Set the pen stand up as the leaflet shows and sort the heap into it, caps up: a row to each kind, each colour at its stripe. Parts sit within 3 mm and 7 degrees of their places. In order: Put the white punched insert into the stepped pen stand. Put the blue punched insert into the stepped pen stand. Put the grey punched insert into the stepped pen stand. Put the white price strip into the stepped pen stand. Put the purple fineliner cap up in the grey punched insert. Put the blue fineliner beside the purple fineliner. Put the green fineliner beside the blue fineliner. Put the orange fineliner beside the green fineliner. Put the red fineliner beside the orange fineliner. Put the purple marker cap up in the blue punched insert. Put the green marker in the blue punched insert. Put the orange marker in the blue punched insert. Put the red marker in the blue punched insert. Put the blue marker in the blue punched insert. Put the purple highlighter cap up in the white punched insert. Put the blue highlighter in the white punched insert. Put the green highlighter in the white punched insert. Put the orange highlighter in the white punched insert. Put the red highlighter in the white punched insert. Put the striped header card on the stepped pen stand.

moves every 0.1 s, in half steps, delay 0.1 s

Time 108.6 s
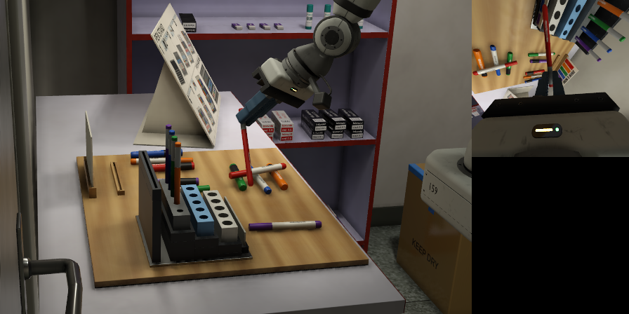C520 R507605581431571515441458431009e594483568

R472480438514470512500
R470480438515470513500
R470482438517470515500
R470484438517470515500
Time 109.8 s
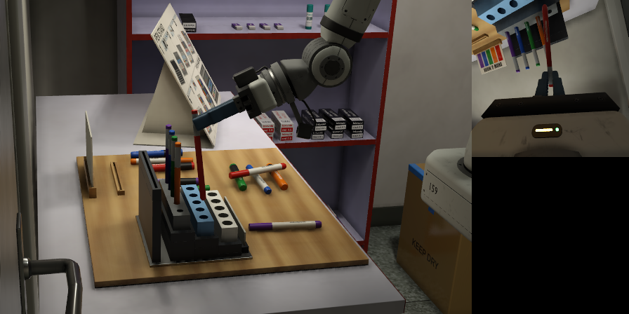C520 R487595543410542486509486401009e581489558

R484502469515482516500
R489506479513486513500
R493508488510488510500
R498506494
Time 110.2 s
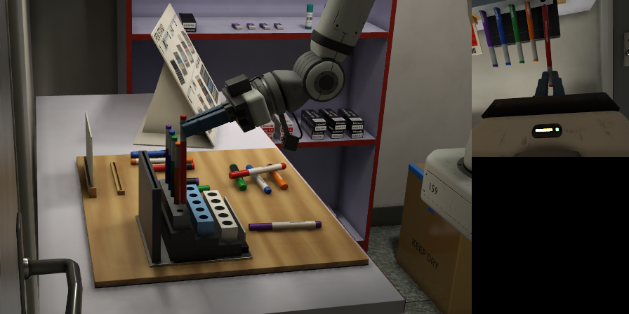C520 R484596537409534478523498403009e575492557

hold
hold
hold
R498506501502500499500
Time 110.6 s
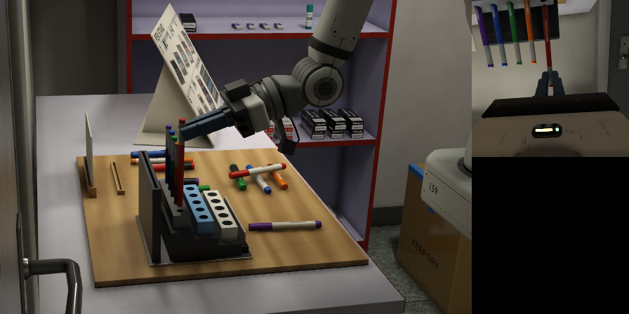C520 R484596537408533477524500403009e575492557

R498514501
R500520500
R500524500
R500532500
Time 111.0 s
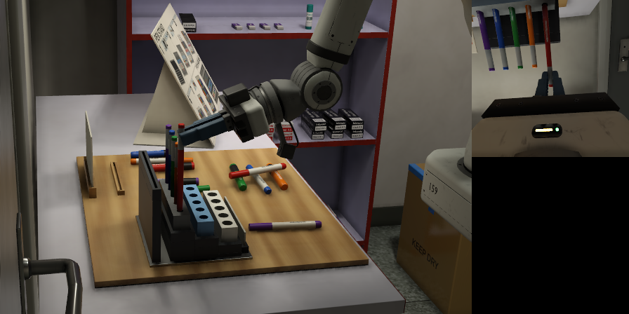C520 R484600537409534477524500403009e571495556

R500540500
R500538500
R500530500500500500510
R500516500500500500506
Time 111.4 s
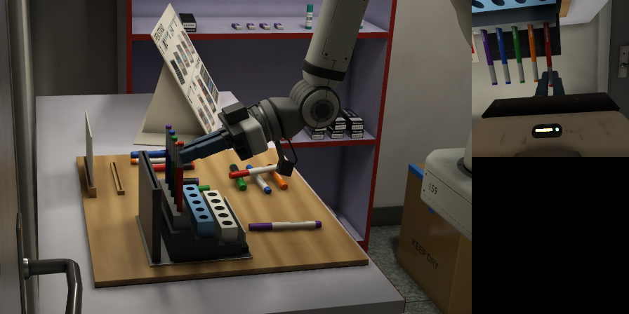C520 R483608537409534477524500403009e564500555

R500506500
hold
hold
hold
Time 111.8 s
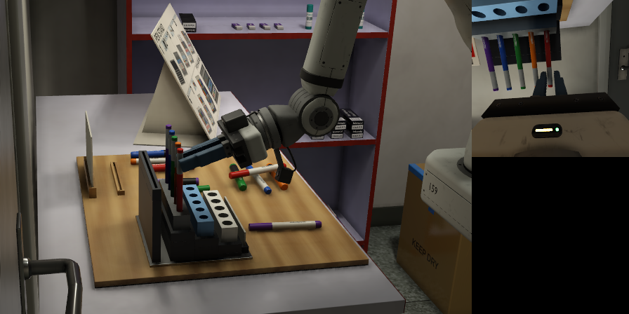C520 R483609537409534477524500403015e563501555

hold
hold
hold
R519492505500500497500
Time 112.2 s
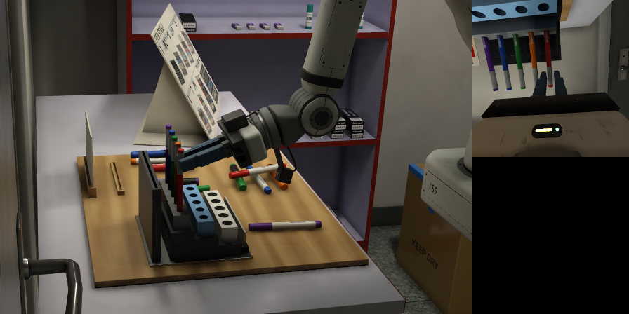C520 R483609537409534477524500403015e563501555

R536486510502500493500
R541490517507502482500
R537504519512502470512
R536516523513502465500
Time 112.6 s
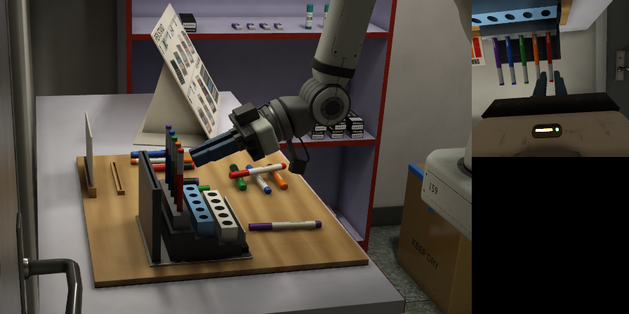C520 R490608539412543479524501403015e573494557

R535522526512502463500
R535526529510504464500
R534528532510504464500
R533532530510504464500
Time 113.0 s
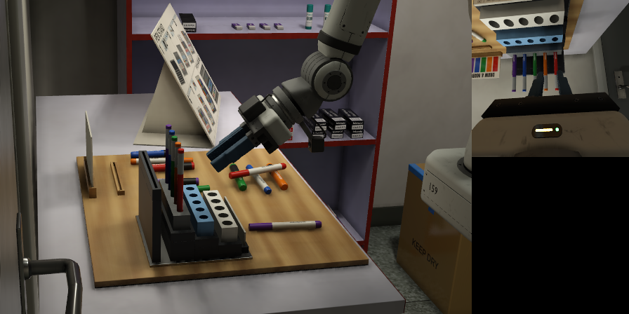C520 R498613545427567486522504403027e580489559

R533534530510504464500
R530534530510504464500
R530536530509504463500
R530538530508504464500
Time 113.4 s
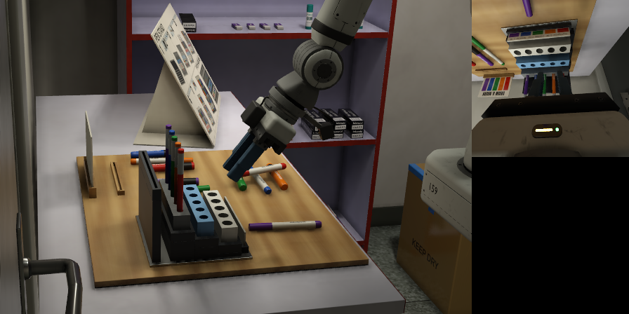C520 R505621552447585493521505402027e579489561

R528538529508504464500
R525536526506504462500
R525534526506504462500
R526534523505504464500
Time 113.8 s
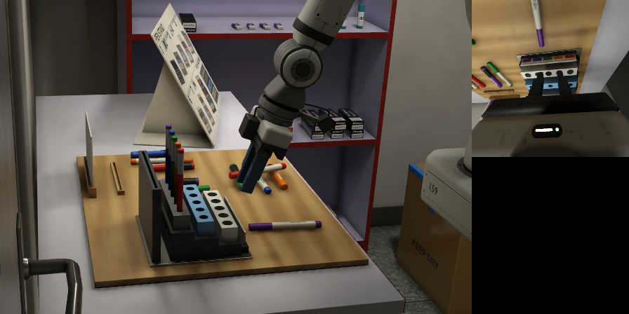C520 R511629557473596499519504402027e573493562

R523534520505502464500
R521534517505502464500
R519532515505502464500
R517528512504500466500
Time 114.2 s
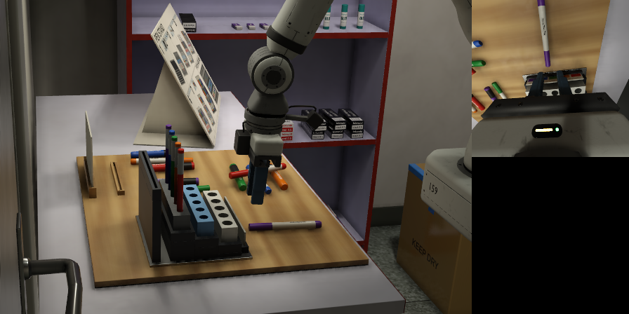C520 R516636562500600502518502402027e563500563

R512524509502500470500
R509520505502500476500
R507518502502500483500
hold
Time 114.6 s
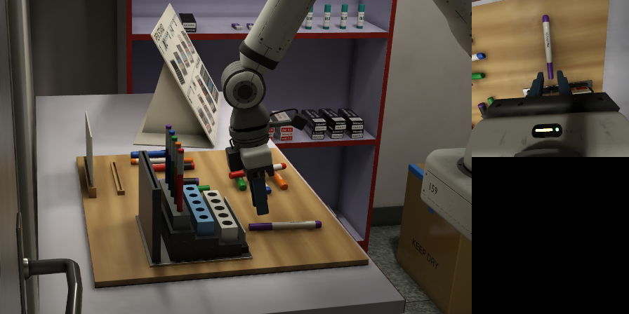C520 R519642563521598504518500402027e556507563

hold
R500500500500500500500
hold
R500502500
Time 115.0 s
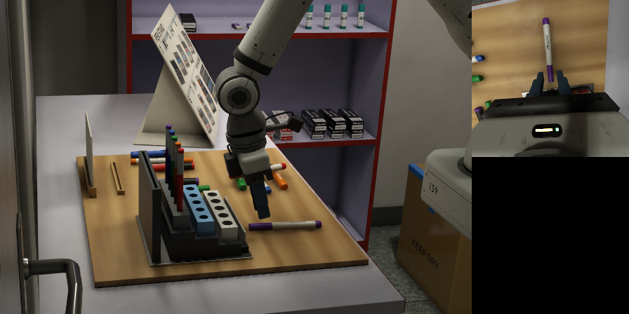C520 R519643563523597504518500402027e555507563

R500518500
R501534502
R500536500
R500528500500500500473
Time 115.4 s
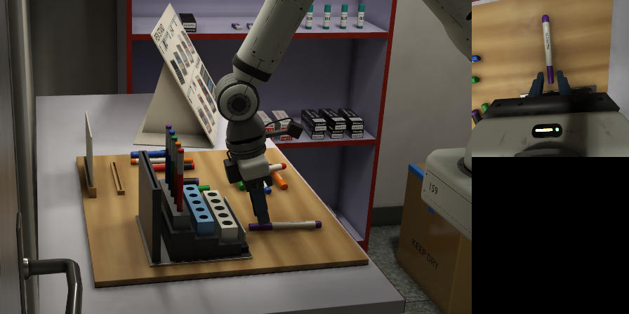C520 R519648564523597504518500402027e552511563

R500516500
R500506500
hold
hold
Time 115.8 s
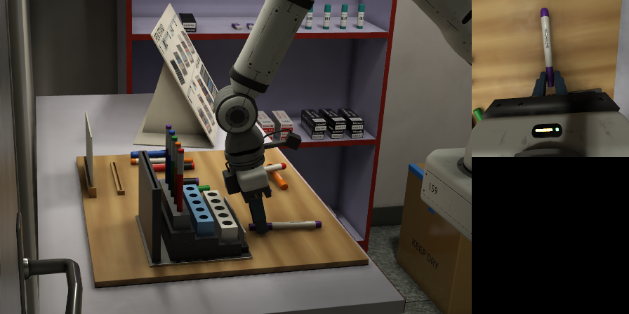C520 R519650563523597504518500402013e550512563

hold
hold
R498482501500500507500
R496464501499498516500
R490456500498496524500
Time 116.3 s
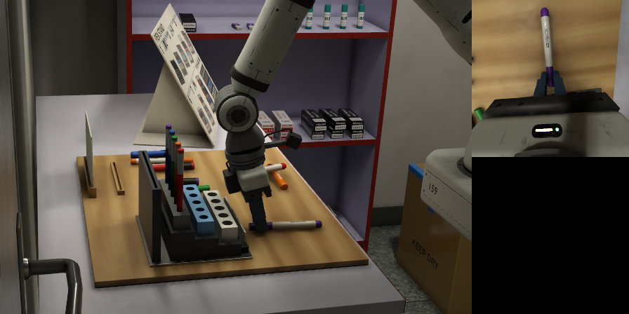C520 R518648564519598505518501402013e554508563

R484456502499496531500
R480456503498496534500
R480456503500496536500
R477456503498496537500
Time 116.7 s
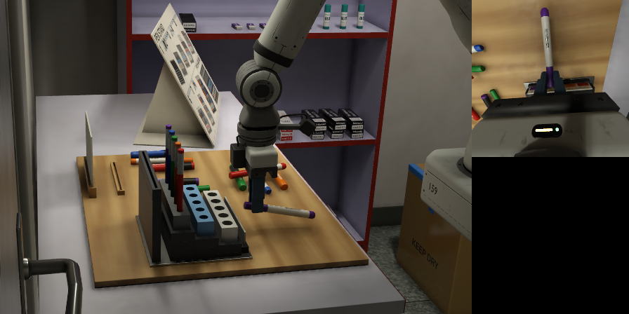C520 R515638564496600504521505402013e565498564

R474456502497496535500
R472456504497496535500
R471456505495496536500
R469456506495498536500
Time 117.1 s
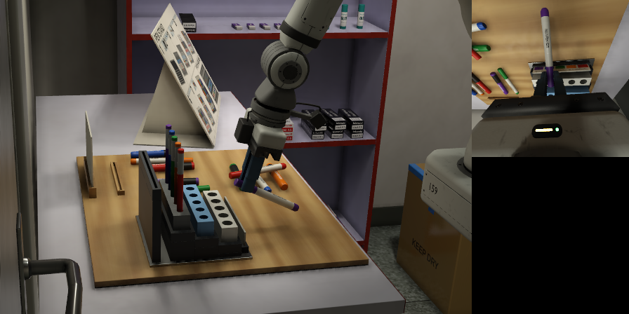C520 R509629565469595501522509403013e575492565

R469456506494498535500
R468456504494498535500
R466456506494498535500
R466456506492498536500
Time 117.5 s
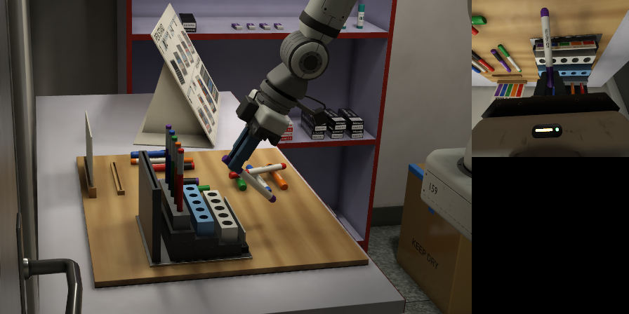C520 R502619566445583497521510403013e580489567

R465456504492496536500
R465458504492496536500
R466464506491498535500
R469466506488498534500
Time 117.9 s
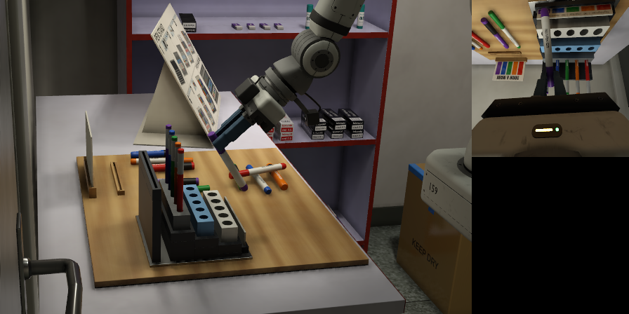C520 R495610567425565491521511403013e581489569

R468468504488496534500
R472474504488494534500
R474482502486494534500
R480490503485496529500
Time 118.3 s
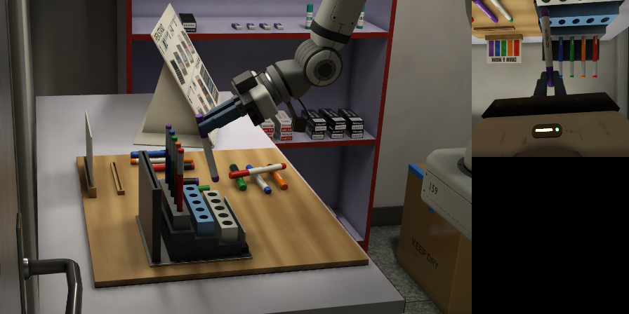C520 R489603568411543484522507403013e574493573

R486496501487496525500
R490504500487496520500
R493510500490496513500
R497508500495498506500
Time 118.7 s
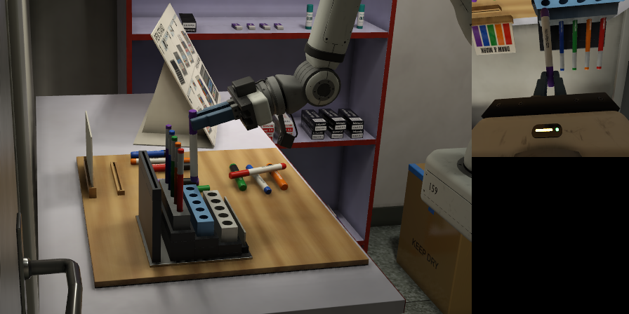C520 R486603568406526477524501403013e565500577

hold
hold
hold
R500504500498500501500
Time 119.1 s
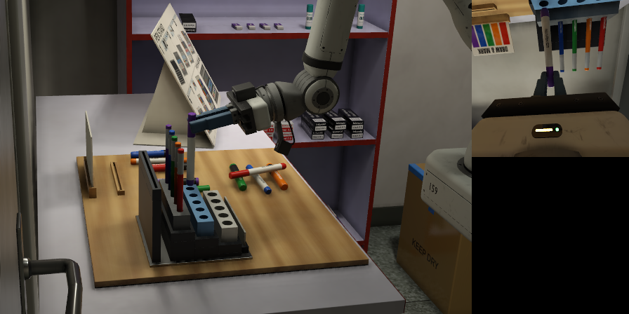C520 R485604568406524477524501403013e564500578

R500510500
R500518500
R500522500
R500534500
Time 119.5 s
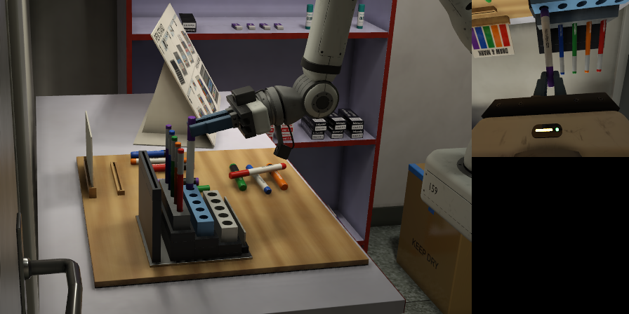C520 R485607568406523476524500403013e560503578

R500542500
R500540500
R500530500500500500510
R501516502500500500505
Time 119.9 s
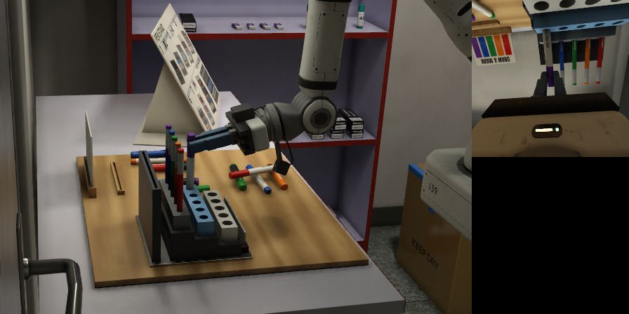C520 R485615568406523476524500403013e553510580

hold
hold
hold
hold
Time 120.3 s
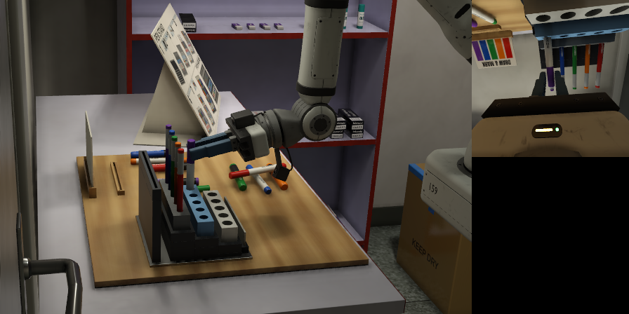C520 R485616568406523476524500403018e553511580

R515494503499502498500
R529488508496506495500
R528490514490512487500
R519498515484518479500
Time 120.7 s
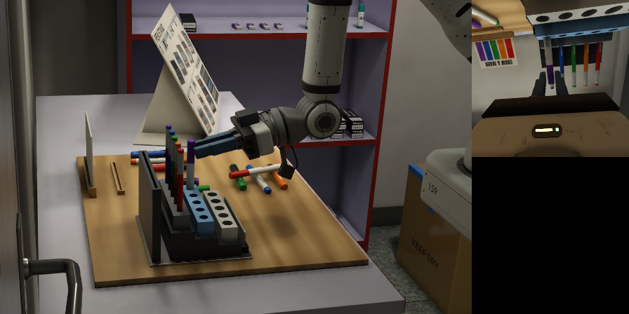C520 R489615569406525479521497402018e556507580

R511502514481522479500
R508504517480524480509
R506506518480524480500
R505504519481524482500
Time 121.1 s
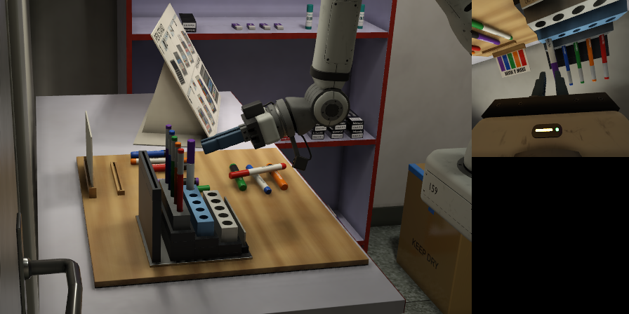C520 R492615573408537490503481402023e562502576

R505506519479526483500
R503506520478526484500
R502508519479526486500
R500508520479528486500
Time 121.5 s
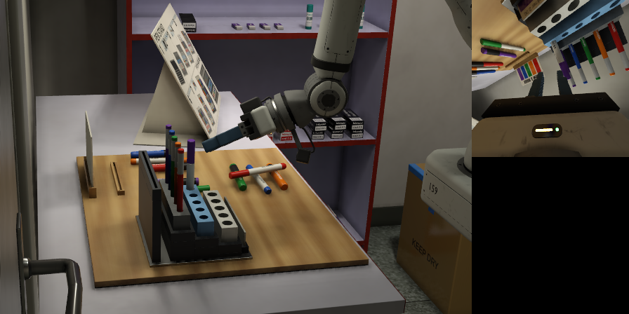C520 R492617577412548500482466408027e566499574

R500510520479528486500
R501510522480526487500
R500508523479528489500
R499510521477528490500
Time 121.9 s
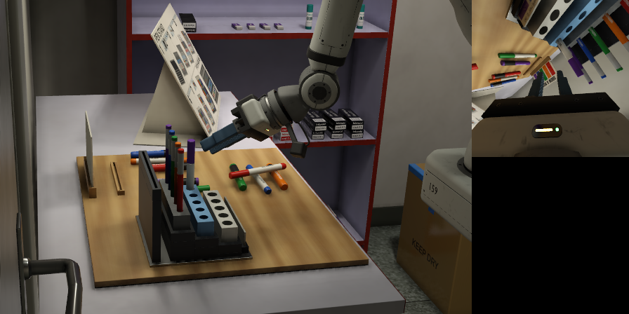C520 R493619582418557509460455420027e568497573

R497510520478528491500
R499510521480528490500
R499510521478528491500
R497512520478528491500
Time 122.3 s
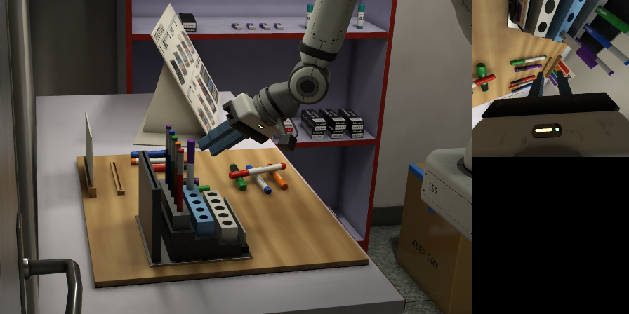C520 R492621586425564516441446440027e568497574

R497514520478528491500
R497512520478528494500
R499510518478528494500
R498512517480528493500
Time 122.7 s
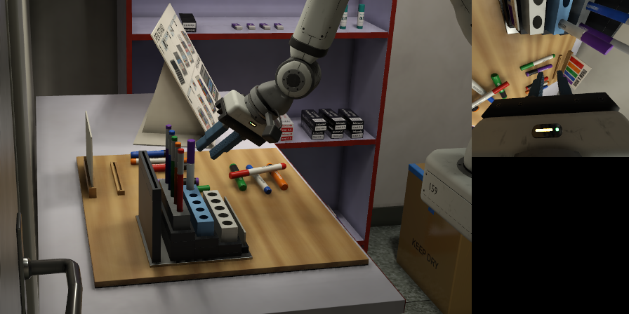C520 R492624591432571519428441464027e567497575

R495512516480530493500
R495512516478530494500
R498512517478528494500
R498512517478528494500
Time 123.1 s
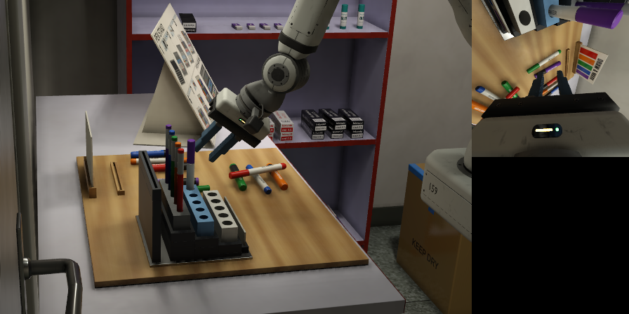C520 R491627594440577521420440491027e566498576

R498512514478528497500
R497512512478528497500
R498512514478528494500
R497512515478530494500
